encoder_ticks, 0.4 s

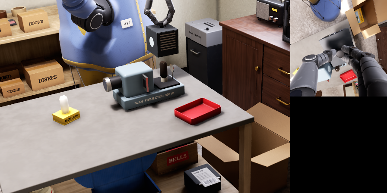R joints -19 143 53 129 -67 48 133, 510 -198 263, 1 -1 -100, 76 65 0, 13, tips 0 -16 176, 15 17 177, -15 20 178. Torso joints 459. Camera 1771 -1643 824, -63 65 -43, 74 66 -8
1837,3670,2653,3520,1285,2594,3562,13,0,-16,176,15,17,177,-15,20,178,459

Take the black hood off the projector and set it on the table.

1750,3649,2654,3588,1332,2482,3632,0,0,13,160,15,-5,167,-15,-7,166,460
